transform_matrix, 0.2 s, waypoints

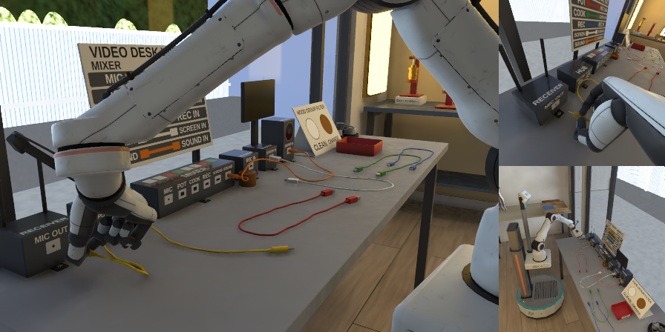R 642 378 37, 38 18 -91, 44 -90 0, 0, tips 24 53 154, 27 78 157, 9 64 88, -14 61 79, -31 60 71. Base. Camera -25 703 372, 65 -72 -25, -74 -67 0
matrix: 0.816 0.439 0.376 0.642 0.401 -0.898 0.180 0.378 0.417 0.004 -0.909 0.037; gripper: 0.000; thumb: 0.024 0.053 0.154; index: 0.027 0.078 0.157; middle: 0.009 0.064 0.088; ring: -0.014 0.061 0.079; little: -0.031 0.060 0.071
base: 0.000 0.000 0.000

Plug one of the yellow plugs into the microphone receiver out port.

matrix: 0.821 0.431 0.374 0.642 0.395 -0.902 0.174 0.378 0.413 0.005 -0.911 0.036; thumb: 0.026 0.061 0.150; index: 0.028 0.069 0.151; middle: 0.009 0.065 0.088
